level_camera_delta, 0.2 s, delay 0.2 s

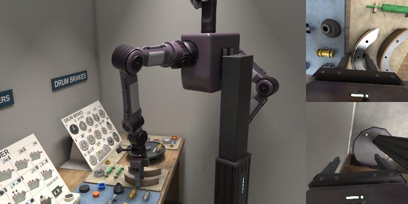R 447 775 1500, 1 100 1, 3 1 -100, 110. L -72 623 1083, 0 100 0, 24 0 97, 48. Base. Camera 1502, 0 24 97, 100 2 0

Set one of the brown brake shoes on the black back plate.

R500500500500500500500 L500501500500500500474 B500500500
